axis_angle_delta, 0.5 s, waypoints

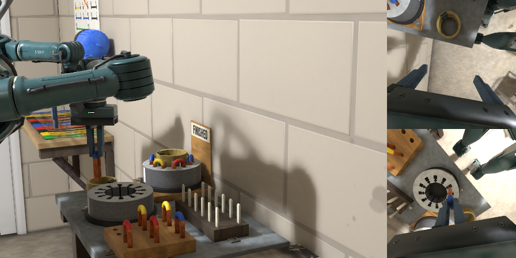R 338 -11 1017, 0 0 -100, -87 49 0, 11. L 348 269 1047, 2 1 -100, -100 0 -2, 110. Base. Camera -1 -1438 1367, 39 90 -20, 92 -40 -2

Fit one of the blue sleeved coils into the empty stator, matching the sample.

right position: 0.1 -0.1 -3.3; rotation: -0.55 0.25 0.80 0.1; gripper: 0.0
left position: 0.0 0.0 0.0
base: 0.0 0.0 0.0
